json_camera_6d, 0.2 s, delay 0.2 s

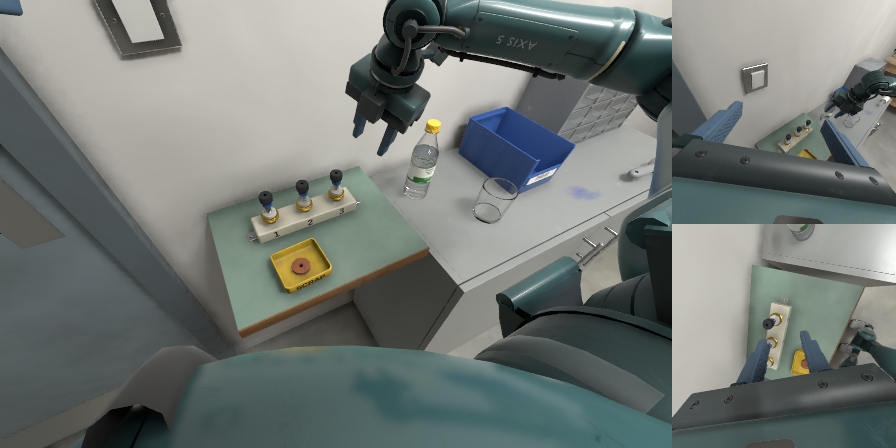R 61 -148 505, -12 41 90, 75 63 -19, 45. L -266 -160 185, 29 -46 84, 94 32 -15, 110. Base. Head -27 49. Camera 510, 0 -66 -75
{"right": {"position": [0.061, -0.148, 0.505], "rotation": [0.650, -0.654, 0.387, 0.751, 0.633, -0.190], "gripper": 0.045}, "left": {"position": [-0.266, -0.160, 0.185], "rotation": [0.201, -0.828, -0.523, 0.936, 0.321, -0.148], "gripper": 0.110}, "base": [0.000, 0.000, 0.000], "head": [-0.474, 0.854]}

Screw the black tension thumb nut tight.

{"right": {"position": [0.089, -0.149, 0.497], "rotation": [0.576, -0.719, 0.388, 0.802, 0.588, -0.101], "gripper": 0.045}, "left": {"position": [-0.266, -0.160, 0.184], "rotation": [0.202, -0.828, -0.523, 0.936, 0.320, -0.147], "gripper": 0.110}, "base": [0.000, 0.000, 0.000], "head": [-0.474, 0.854]}
